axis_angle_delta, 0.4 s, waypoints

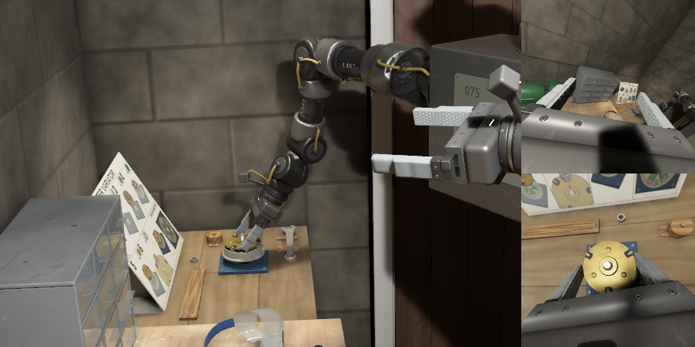R 219 -770 71, 56 -22 -80, -36 -93 0, 90. L 505 215 596, 44 -89 -7, -87 -45 22, 110. Base. Camera 1101 949 865, -46 -83 -31, -87 50 -6

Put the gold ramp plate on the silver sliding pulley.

right position: 0.0 0.1 0.0; rotation: 0.11 0.14 0.98 0.8; gripper: 10.6
left position: 0.0 0.0 0.0
base: 0.0 0.0 0.0
